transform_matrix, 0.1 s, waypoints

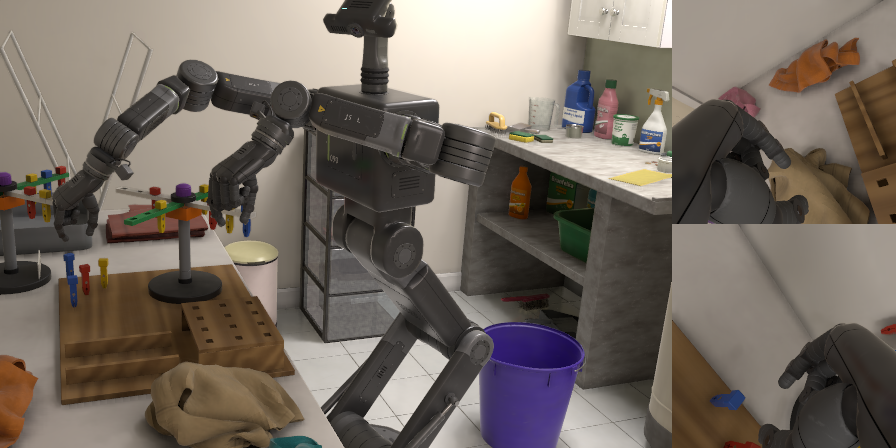R 662 -127 985, -9 -21 -97, 100 2 -9, 21, tips 15 22 124, 15 72 125, 6 44 74, -10 40 66, -21 39 59. L 498 312 1125, 0 0 -100, -100 1 0, 15, tips 15 -26 124, 15 -68 125, 6 -43 74, -10 -40 66, -22 -39 59. Base. Camera 1043 1523 1542, -51 -81 -30, -85 52 4
right matrix: -0.034 0.996 -0.088 0.662 0.978 0.015 -0.206 -0.127 -0.204 -0.093 -0.975 0.985; gripper: 0.021; thumb: 0.015 0.022 0.124; index: 0.015 0.072 0.125; middle: 0.006 0.044 0.074; ring: -0.010 0.040 0.066; little: -0.021 0.039 0.059
left matrix: -0.006 -1.000 0.004 0.498 -1.000 0.006 -0.005 0.312 0.005 -0.004 -1.000 1.125; gripper: 0.015; thumb: 0.015 -0.026 0.124; index: 0.015 -0.068 0.125; middle: 0.006 -0.043 0.074; ring: -0.010 -0.040 0.066; little: -0.022 -0.039 0.059
base: 0.000 0.000 0.000

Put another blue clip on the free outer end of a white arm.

right matrix: 0.138 0.989 -0.048 0.677 0.957 -0.146 -0.251 -0.122 -0.256 -0.011 -0.967 0.943; middle: 0.006 0.043 0.073
left matrix: -0.006 -1.000 0.003 0.498 -1.000 0.006 -0.005 0.312 0.005 -0.003 -1.000 1.125; thumb: 0.015 -0.025 0.124; index: 0.014 -0.069 0.126; middle: 0.006 -0.044 0.075; ring: -0.010 -0.041 0.065
